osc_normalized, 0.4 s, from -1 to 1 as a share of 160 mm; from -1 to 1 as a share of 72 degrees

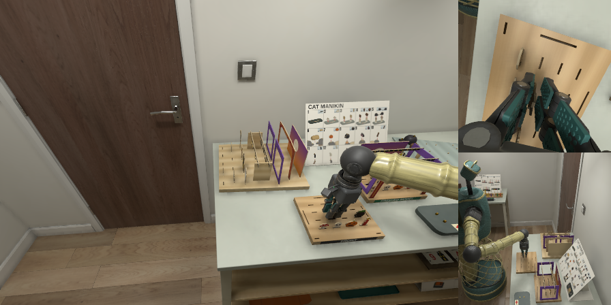R 508 -443 73, 0 -1 -100, 100 -8 0, 13. Base. Camera 136 -15 674, 78 -13 -61, -16 -99 0

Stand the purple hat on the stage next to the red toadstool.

[0.066, 0.077, 0.430, 0.003, 0.003, -0.014, 0.77, 0.000, 0.000, 0.000]
